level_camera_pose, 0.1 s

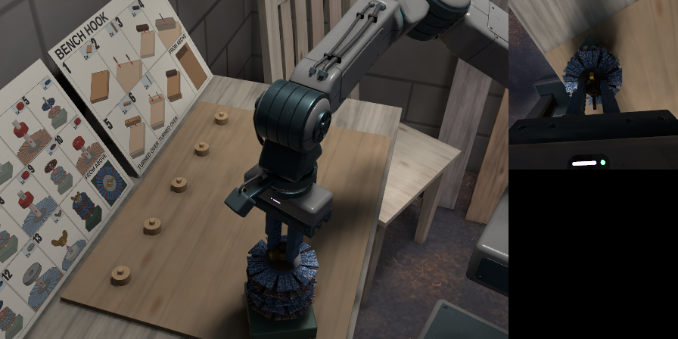R 45 594 534, -1 100 1, -77 -1 63, 21. Base. Camera 767, 0 65 76, 100 -1 0
R511648383499600501423499563021 B500500500

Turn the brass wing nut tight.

R511648383499600501437499578000
